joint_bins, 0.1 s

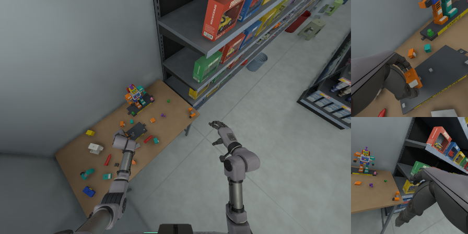R joints -21 4 136 20 -58 0, 404 -214 331, 31 29 -90, 93 8 35, 96, tips 15 -12 123, 26 105 124, 5 106 125, -16 106 122, -40 102 103. L joints 1 7 70 -23 -46 55, 450 392 74, -2 -1 -100, -75 -66 3, 51, tips 16 -14 124, 23 -80 125, 5 -80 125, -12 -43 56, -28 -40 51. Torso joints 670. Base. Head 0 66. Camera 220 0 980, 41 0 -91, 0 -100 0

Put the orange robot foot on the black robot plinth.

128 128 128 128 128 128 255 128 128 128 128 128 128 128 128 128 128 128 128 128 128 128 130 127 122 125 132 132 97 128 128 128 128 128 128 128 128 128 128 128 128 128 128 128 128 128 128 128 128 128
